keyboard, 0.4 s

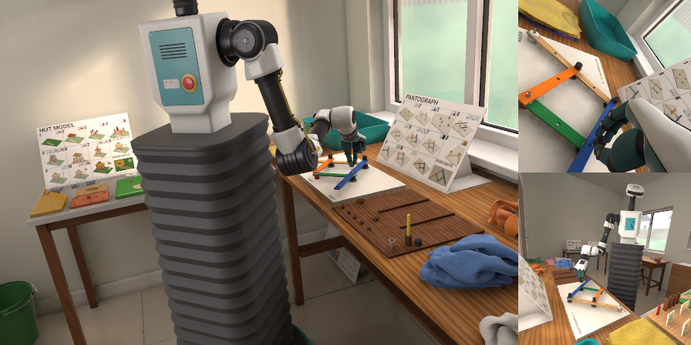R 272 542 1519, 5 100 1, 39 -3 92, 8, tips 15 35 123, 24 58 125, 6 58 125, -10 42 56, -22 42 50. Base. Camera 634, -4 34 94, 99 12 0

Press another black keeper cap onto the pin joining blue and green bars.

> f12 x8
